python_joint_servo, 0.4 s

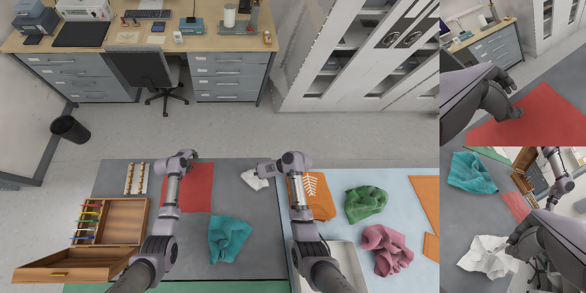R joints 8 8 90 49 -94 -102, 431 -209 915, 19 8 -98, -22 97 4, 0, tips 15 35 125, 21 50 125, 5 49 125, -12 43 56, -28 40 51. L joints 13 -7 70 20 -51 -17, 528 128 862, -8 -28 -96, -97 25 1, 40, tips 15 -19 124, 23 -74 125, 5 -74 125, -11 -40 67, -27 -38 59. Torso joints 647. Base. Camera 220 -2 1737, 41 -1 -91, -3 -100 0
right.servo_j([0.136, 0.144, 1.562, 0.859, -1.647, -1.785])
right.gripper.move(0.000)
right.move_thumb(0.015, 0.035, 0.125)
right.move_index(0.021, 0.050, 0.125)
right.move_middle(0.005, 0.049, 0.125)
right.move_ring(-0.012, 0.043, 0.056)
right.move_little(-0.028, 0.040, 0.051)
left.servo_j([0.222, -0.120, 1.218, 0.347, -0.893, -0.303])
left.gripper.move(0.040)
left.move_thumb(0.015, -0.019, 0.124)
left.move_index(0.023, -0.074, 0.125)
left.move_middle(0.005, -0.074, 0.125)
left.move_ring(-0.011, -0.040, 0.067)
left.move_little(-0.027, -0.038, 0.059)
torso.move(0.647)
base.move(0.000, 0.000, 0.000)

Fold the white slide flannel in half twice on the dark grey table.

right.servo_j([0.252, 0.099, 1.424, 0.810, -1.639, -1.809])
right.move_thumb(0.018, 0.063, 0.113)
right.move_index(0.020, 0.034, 0.119)
right.move_middle(0.005, 0.037, 0.118)
right.move_little(-0.027, 0.039, 0.051)
left.move_ring(-0.011, -0.039, 0.066)
